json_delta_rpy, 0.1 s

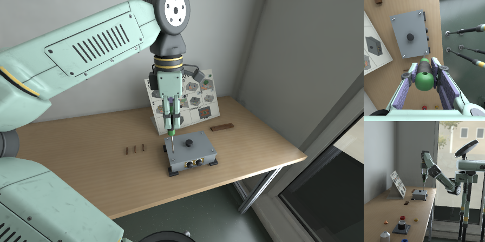R 546 -77 263, 1 0 -100, -99 17 -1, 31. Base. Head -16 37. Camera 239 -23 491, 77 -21 -61, -27 -96 0

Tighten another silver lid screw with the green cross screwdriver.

{"arm": {"position": {"x": -1.1, "y": 1.9, "z": -4.0}, "rotation": {"roll": 0.0, "pitch": 0.0, "yaw": 6.2}, "grip": 0.00}}
